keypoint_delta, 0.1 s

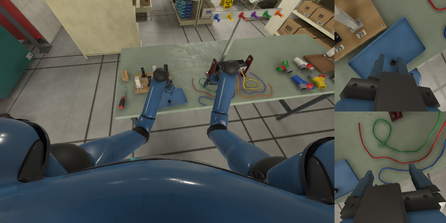R 304 577 511, 2 94 34, 100 0 -6, 94. L 11 610 486, 19 94 29, 83 0 -56, 34. Camera 697, 0 88 48, 100 0 0

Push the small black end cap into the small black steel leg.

R500500500 L503528486504500483514501496
